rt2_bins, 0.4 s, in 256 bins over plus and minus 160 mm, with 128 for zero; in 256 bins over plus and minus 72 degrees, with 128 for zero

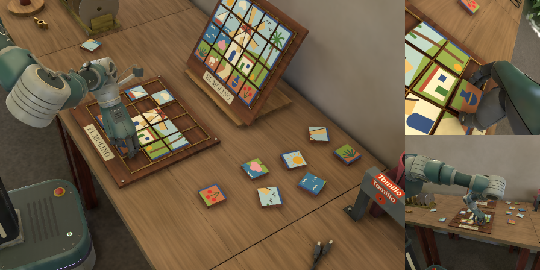R 362 -315 856, -2 15 -99, 18 -97 -15, 53, tips 15 12 124, 24 79 125, 6 79 126, -10 43 56, -22 41 51. Base. Camera 203 -1277 1848, 27 65 -71, 93 -37 1

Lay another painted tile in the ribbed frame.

0 128 128 127 128 128 128 109 127 116 129 128 135 128 128 135 130 128 128 128 128 128 128 128 128 128
